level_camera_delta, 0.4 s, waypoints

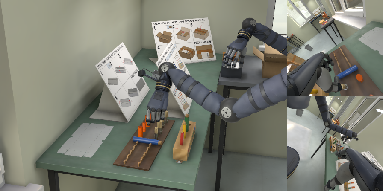R 443 595 1801, -13 98 -16, -58 -21 -79, 96, tips 15 -12 123, 21 106 124, 4 106 125, -13 107 122, -28 104 102. L 31 718 1441, -10 99 4, 29 -1 96, 23, tips 16 -21 107, 16 -73 108, 7 -44 74, -10 -40 66, -21 -39 60. Base. Camera 1618, 0 38 92, 100 0 0

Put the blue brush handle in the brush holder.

R500500500 L491591496496500488501t501501501i500500500m500500499r500500500l500500500 B500500500
